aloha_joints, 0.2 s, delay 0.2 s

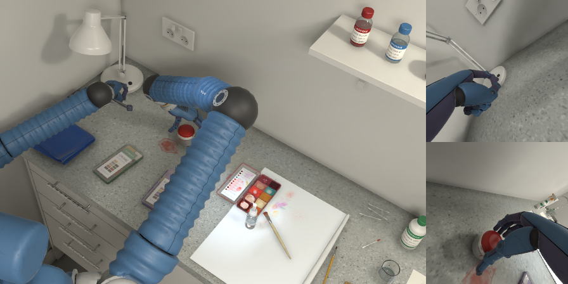R joints -46 142 24 95 96 -82 141, 733 -504 52, 1 -1 -100, -22 -97 1, 84, tips 15 -8 142, 23 91 142, 6 91 142, -11 92 138. L joints 77 -1 -69 72 30 -72 51, 871 -274 61, 20 -6 -98, -93 29 -21, 0, tips 35 -90 107, 29 -118 142, 5 -31 68, -9 -29 61. Torso joints 350. Camera -498 -290 1410, 64 -17 -75, -17 -98 8
[1.336, -0.016, -1.204, 1.264, 0.515, -1.259, 0.898, 0.00, 0.035, -0.090, 0.107, 0.029, -0.118, 0.142, 0.005, -0.031, 0.068, -0.009, -0.029, 0.061, -0.811, 2.477, 0.420, 1.663, 1.677, -1.433, 2.464, 0.72, 0.015, -0.008, 0.142, 0.023, 0.091, 0.142, 0.006, 0.091, 0.142, -0.011, 0.092, 0.138, 0.350]

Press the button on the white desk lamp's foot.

[1.340, -0.020, -1.229, 1.245, 0.509, -1.206, 0.909, 0.00, 0.035, -0.090, 0.107, 0.029, -0.119, 0.142, 0.005, -0.031, 0.068, -0.009, -0.029, 0.062, -0.813, 2.477, 0.420, 1.663, 1.677, -1.432, 2.464, 0.72, 0.015, -0.008, 0.142, 0.023, 0.091, 0.142, 0.006, 0.091, 0.142, -0.011, 0.092, 0.138, 0.351]
